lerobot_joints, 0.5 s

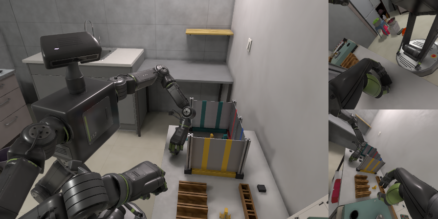R joints 65 66 -35 105 119 -74 -31, 433 -225 337, 12 32 -94, 33 88 34, 17, tips 15 31 124, 24 63 125, 6 63 125, -10 40 66, -21 40 59. L joints 86 74 -117 106 123 -53 -92, 329 291 17, 1 0 -100, 20 98 0, 28, tips 15 -24 124, 23 -68 125, 6 -66 126, -10 -40 66, -21 -39 59. Torso joints 395. Base. Camera 605 -554 793, -33 80 -50, 93 37 0
{"right_j1.pos": 64.8, "right_j2.pos": 66.3, "right_j3.pos": -35.4, "right_j4.pos": 105.2, "right_j5.pos": 118.8, "right_j6.pos": -74.0, "right_j7.pos": -31.0, "right_grip.pos": 18, "right_thumb_x.pos": 14.9, "right_thumb_y.pos": 30.7, "right_thumb_z.pos": 124.3, "right_index_x.pos": 23.6, "right_index_y.pos": 62.6, "right_index_z.pos": 125.2, "right_middle_x.pos": 6.4, "right_middle_y.pos": 63.0, "right_middle_z.pos": 125.3, "right_ring_x.pos": -9.8, "right_ring_y.pos": 40.0, "right_ring_z.pos": 66.3, "right_little_x.pos": -20.9, "right_little_y.pos": 39.6, "right_little_z.pos": 59.4, "left_j1.pos": 86.2, "left_j2.pos": 74.4, "left_j3.pos": -116.8, "left_j4.pos": 106.1, "left_j5.pos": 123.1, "left_j6.pos": -53.4, "left_j7.pos": -91.5, "left_grip.pos": 30, "left_thumb_x.pos": 15.3, "left_thumb_y.pos": -23.7, "left_thumb_z.pos": 124.4, "left_index_x.pos": 23.3, "left_index_y.pos": -68.0, "left_index_z.pos": 125.0, "left_middle_x.pos": 6.5, "left_middle_y.pos": -66.1, "left_middle_z.pos": 125.6, "left_ring_x.pos": -9.6, "left_ring_y.pos": -40.5, "left_ring_z.pos": 65.9, "left_little_x.pos": -21.4, "left_little_y.pos": -39.2, "left_little_z.pos": 59.4, "t1.pos": 394.5, "forward.pos": 0.0, "left.pos": 0.0, "turn_left.pos": 0.0}

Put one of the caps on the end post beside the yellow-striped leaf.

{"right_j1.pos": 64.8, "right_j2.pos": 66.3, "right_j3.pos": -35.4, "right_j4.pos": 105.3, "right_j5.pos": 118.9, "right_j6.pos": -73.9, "right_j7.pos": -31.1, "right_grip.pos": 18, "right_thumb_x.pos": 15.0, "right_thumb_y.pos": 30.1, "right_thumb_z.pos": 124.2, "right_index_x.pos": 23.6, "right_index_y.pos": 62.7, "right_index_z.pos": 125.2, "right_middle_x.pos": 6.4, "right_middle_y.pos": 63.1, "right_middle_z.pos": 125.3, "right_ring_x.pos": -9.9, "right_ring_y.pos": 40.0, "right_ring_z.pos": 66.2, "right_little_x.pos": -20.6, "right_little_y.pos": 39.6, "right_little_z.pos": 59.6, "left_j1.pos": 89.2, "left_j2.pos": 76.7, "left_j3.pos": -115.2, "left_j4.pos": 109.2, "left_j5.pos": 121.5, "left_j6.pos": -56.1, "left_j7.pos": -86.9, "left_grip.pos": 3, "left_thumb_x.pos": 17.1, "left_thumb_y.pos": -48.1, "left_thumb_z.pos": 116.5, "left_index_x.pos": 22.0, "left_index_y.pos": -57.5, "left_index_z.pos": 122.3, "left_middle_x.pos": 5.5, "left_middle_y.pos": -53.9, "left_middle_z.pos": 120.9, "left_ring_x.pos": -9.6, "left_ring_y.pos": -40.5, "left_ring_z.pos": 64.0, "left_little_x.pos": -21.4, "left_little_y.pos": -39.2, "left_little_z.pos": 57.5, "t1.pos": 394.5, "forward.pos": 0.0, "left.pos": 0.1, "turn_left.pos": 0.0}
